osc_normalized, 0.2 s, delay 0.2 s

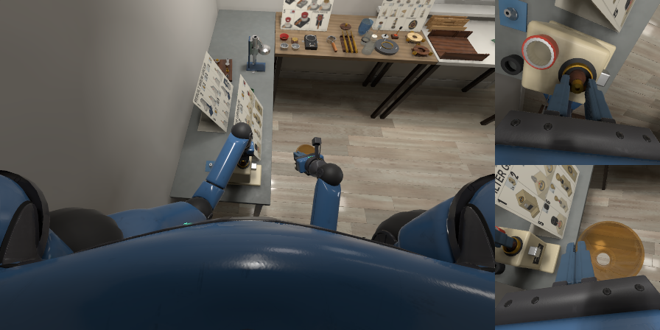R 451 -209 310, 68 19 -71, 27 -96 0, 4. L 480 24 210, 0 0 -100, 9 -100 0, 27. Base. Camera 91 0 988, 42 0 -91, 1 -100 0

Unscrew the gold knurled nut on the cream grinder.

[0.000, 0.000, 0.000, 0.000, 0.000, 0.000, 0.91, 0.000, 0.000, 0.000, 0.000, 0.000, 0.000, 0.82, 0.000, 0.000, 0.000]
